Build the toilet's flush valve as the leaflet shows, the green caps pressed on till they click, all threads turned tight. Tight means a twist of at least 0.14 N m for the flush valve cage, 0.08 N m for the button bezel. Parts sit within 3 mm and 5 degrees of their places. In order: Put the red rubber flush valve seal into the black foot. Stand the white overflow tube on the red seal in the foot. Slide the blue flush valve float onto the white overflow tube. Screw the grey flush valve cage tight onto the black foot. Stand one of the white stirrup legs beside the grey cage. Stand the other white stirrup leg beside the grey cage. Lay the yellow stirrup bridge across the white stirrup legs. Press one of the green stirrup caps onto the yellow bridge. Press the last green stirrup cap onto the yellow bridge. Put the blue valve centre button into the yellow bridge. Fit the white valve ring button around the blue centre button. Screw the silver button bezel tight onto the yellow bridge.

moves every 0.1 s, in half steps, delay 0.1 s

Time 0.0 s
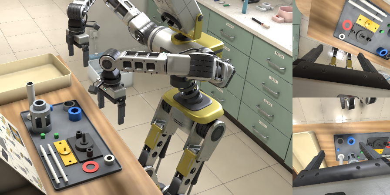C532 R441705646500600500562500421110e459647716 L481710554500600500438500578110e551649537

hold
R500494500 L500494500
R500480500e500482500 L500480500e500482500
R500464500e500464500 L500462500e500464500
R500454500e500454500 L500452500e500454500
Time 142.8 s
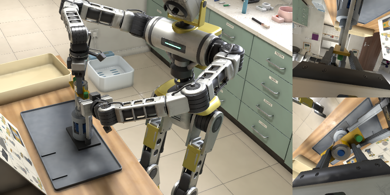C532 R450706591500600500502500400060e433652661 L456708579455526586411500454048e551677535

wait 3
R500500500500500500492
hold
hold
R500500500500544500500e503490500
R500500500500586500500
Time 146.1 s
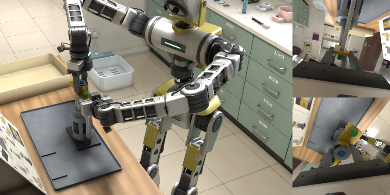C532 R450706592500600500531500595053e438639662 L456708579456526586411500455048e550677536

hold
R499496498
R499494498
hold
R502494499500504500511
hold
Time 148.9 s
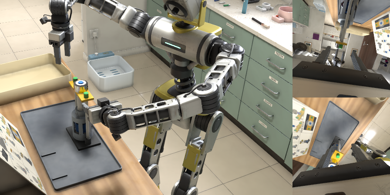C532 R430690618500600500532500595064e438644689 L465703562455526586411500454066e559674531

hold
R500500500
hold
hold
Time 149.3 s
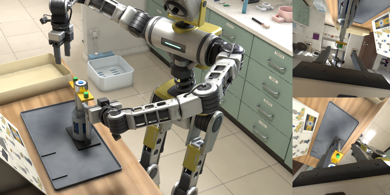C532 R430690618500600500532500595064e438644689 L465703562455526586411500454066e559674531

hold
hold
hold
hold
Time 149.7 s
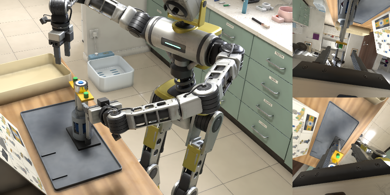C532 R430690618500600500532500595064e438644689 L465703562455526586411500454066e559674531

done
